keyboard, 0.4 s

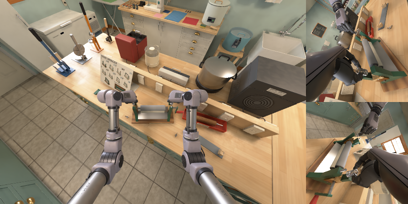R 139 635 372, 1 94 35, -98 -7 19, 6, tips 14 32 124, 22 61 125, 5 45 63, -12 43 56, -28 40 51. L -144 638 371, -1 94 33, -97 7 -21, 7, tips 16 -31 124, 22 -60 125, 5 -45 62, -12 -43 56, -28 -40 51. Base. Head 0 60. Camera 902, 0 87 50, 100 0 0

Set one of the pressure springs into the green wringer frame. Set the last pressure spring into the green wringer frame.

R> f8 i3 x6 thumb 2 0 1 index 0 -1 0 L> d1 f16 w1 i1 l1 x7
